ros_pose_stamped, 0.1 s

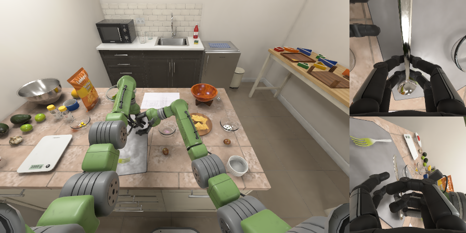R 581 215 133, -7 92 -38, 37 38 85, 8, tips 18 -45 143, 18 -22 97, -18 -22 97, -18 -54 146. L 647 245 52, -18 1 -98, 7 100 0, 0, tips 19 4 144, 18 -5 145, -18 -2 144, -18 4 145. Base. Head 0 45. Camera 118 2 650, 71 0 -71, 0 -100 0
right_pose: {position: {x: 0.5814, y: 0.2147, z: 0.1328}, orientation: {x: -0.138, y: -0.819, z: -0.540, w: 0.137}}
right_gripper: {position: 0.0076}
right_thumb: {thumb_x: 0.0184, thumb_y: -0.0453, thumb_z: 0.1431}
right_index: {index_x: 0.0184, index_y: -0.0216, index_z: 0.0974}
right_middle: {middle_x: -0.0184, middle_y: -0.0218, middle_z: 0.0974}
right_ring: {ring_x: -0.0184, ring_y: -0.0541, ring_z: 0.1463}
left_pose: {position: {x: 0.6475, y: 0.2448, z: 0.0525}, orientation: {x: -0.036, y: -0.995, z: -0.002, w: 0.090}}
left_gripper: {position: 0.0000}
left_thumb: {thumb_x: 0.0189, thumb_y: 0.0037, thumb_z: 0.1445}
left_index: {index_x: 0.0184, index_y: -0.0053, index_z: 0.1447}
left_middle: {middle_x: -0.0184, middle_y: -0.0021, middle_z: 0.1437}
left_ring: {ring_x: -0.0184, ring_y: 0.0042, ring_z: 0.1448}
base: {forward: 0.0000, left: 0.0000, turn_left: 0.000}
head: {pan: 0.000, tilt: 0.780}

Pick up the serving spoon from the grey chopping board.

right_pose: {position: {x: 0.5802, y: 0.2232, z: 0.1309}, orientation: {x: -0.136, y: -0.819, z: -0.540, w: 0.137}}
right_gripper: {position: 0.0073}
right_thumb: {thumb_x: 0.0184, thumb_y: -0.0454, thumb_z: 0.1431}
right_index: {index_x: 0.0184, index_y: -0.0215, index_z: 0.0974}
right_middle: {middle_x: -0.0184, middle_y: -0.0216, middle_z: 0.0982}
right_ring: {ring_x: -0.0184, ring_y: -0.0544, ring_z: 0.1463}
left_pose: {position: {x: 0.6483, y: 0.2444, z: 0.0567}, orientation: {x: -0.036, y: -0.995, z: -0.003, w: 0.095}}
left_thumb: {thumb_x: 0.0183, thumb_y: -0.0205, thumb_z: 0.1289}
left_index: {index_x: 0.0184, index_y: 0.0289, index_z: 0.1199}
left_middle: {middle_x: -0.0184, middle_y: 0.0302, middle_z: 0.1199}
left_ring: {ring_x: -0.0184, ring_y: -0.0303, ring_z: 0.1195}
base: {forward: 0.0000, left: -0.0001, turn_left: 0.000}
